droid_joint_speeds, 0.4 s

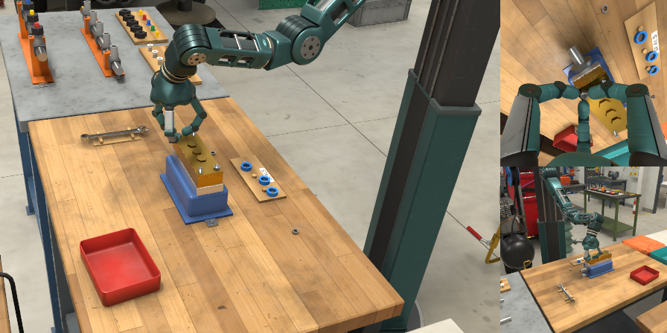R joints -25 40 63 -32 -93 -116, 562 178 117, -12 4 -99, -71 69 12, 17, tips 0 -16 137, 14 8 136, -14 8 137. Torso joints 812. Base. Camera 582 1321 807, -14 -82 -55, -99 10 9

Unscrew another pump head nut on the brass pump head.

[0.08, 0.44, -0.90, 0.20, -0.76, 2.11, 0.88, 0.000, 0.000, 0.000, 0.000, 0.000, 0.000, 0.000, 0.000, 0.000, 0.000, 0.000, 0.000, 0.000]
